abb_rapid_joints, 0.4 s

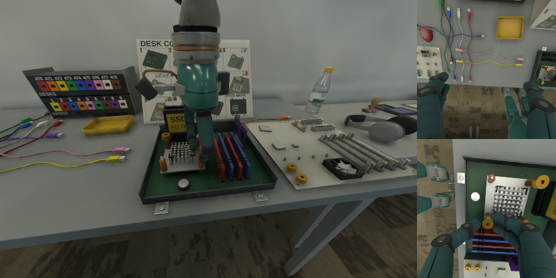R joints 97 39 -86 105 87 -77 79, 407 -28 74, 1 -1 -100, 99 13 1, 20, tips 0 -19 145, 12 19 146, -12 18 147. L joints 99 77 -62 80 -81 107 -62, 511 371 313, 0 1 -100, 0 -100 -1, 126, tips 0 75 145, 12 -74 147, -12 -74 147. Torso joints 466. Base. Head -8 33. Camera 196 -13 235, 83 -12 -54, -14 -99 0
T_ROB_R: MoveAbsJ [97.0,39.3,-85.5,105.4,86.9,-77.3,79.3], vmax, fine, tool0;
T_ROB_R: g_MoveTo 20.2;
T_ROB_R: Set_thumb [0.0,-18.8,145.1];
T_ROB_R: Set_index [11.5,18.6,146.4];
T_ROB_R: Set_middle [-11.5,18.4,146.7];
T_ROB_L: MoveAbsJ [98.7,76.8,-62.1,79.8,-80.6,107.2,-62.4], vmax, fine, tool0;
T_ROB_L: g_MoveTo 126.1;
T_ROB_L: Set_thumb [0.0,75.1,145.4];
T_ROB_L: Set_index [11.5,-74.1,146.5];
T_ROB_L: Set_middle [-11.5,-74.1,146.5];
Set_torso [466.4];
Set_base [0.0,0.0,0.0];
Set_head [-8.1,32.9];

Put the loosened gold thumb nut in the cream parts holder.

T_ROB_R: MoveAbsJ [97.0,39.1,-85.3,105.2,86.9,-77.3,106.2], vmax, fine, tool0;
T_ROB_R: g_MoveTo 10.9;
T_ROB_R: Set_thumb [0.0,-14.8,145.1];
T_ROB_R: Set_index [11.5,14.6,146.4];
T_ROB_R: Set_middle [-11.5,13.5,146.7];
T_ROB_L: MoveAbsJ [98.6,76.7,-62.1,79.7,-80.6,107.2,-62.4], vmax, fine, tool0;
Set_base [0.0,-0.2,0.0];
